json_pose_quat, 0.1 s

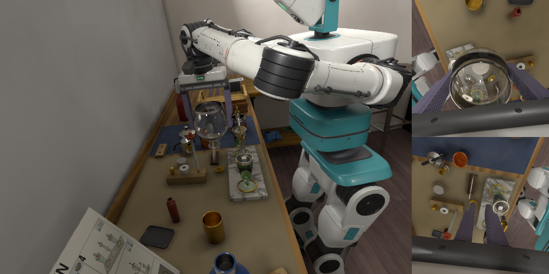R 401 -233 1107, 3 27 -96, -99 12 0, 20. L 451 81 1114, 0 0 -100, 96 -27 0, 108. Base. Camera 477 752 1430, 0 -88 -47, -98 9 -16
{"right": {"position": [0.401, -0.233, 1.107], "rotation": [0.101, -0.656, 0.742, 0.092], "gripper": 0.020}, "left": {"position": [0.451, 0.081, 1.114], "rotation": [0.002, -0.796, -0.606, 0.000], "gripper": 0.108}, "base": [0.000, 0.000, 0.000]}

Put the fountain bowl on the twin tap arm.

{"right": {"rotation": [0.102, -0.656, 0.742, 0.093]}, "left": {"position": [0.417, 0.040, 1.121], "rotation": [0.001, -0.823, -0.568, 0.001], "gripper": 0.102}}
